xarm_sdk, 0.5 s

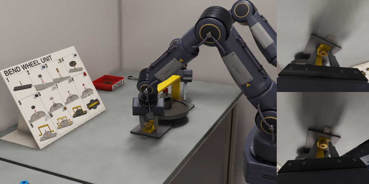R 519 -154 901, -19 43 -88, -91 -41 0, 38. L 515 154 900, 19 -42 -89, 91 41 0, 38. Base. Camera -108 1465 1527, 43 -84 -33, -89 -45 -1
right.set_servo_cartesian([518.5, -154.4, 901.1, -179.7, 28.1, -65.8])
right.set_gripper_position(291)
left.set_servo_cartesian([515.0, 154.5, 899.8, -179.8, 27.6, 114.3])
left.set_gripper_position(291)
base.move(0.0, 0.0, 0.0)

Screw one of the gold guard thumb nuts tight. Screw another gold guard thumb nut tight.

right.set_servo_cartesian([519.7, -152.6, 899.9, -179.6, 28.0, -14.6])
right.set_gripper_position(152)
left.set_servo_cartesian([513.4, 152.5, 899.6, -179.9, 27.8, 165.2])
left.set_gripper_position(152)
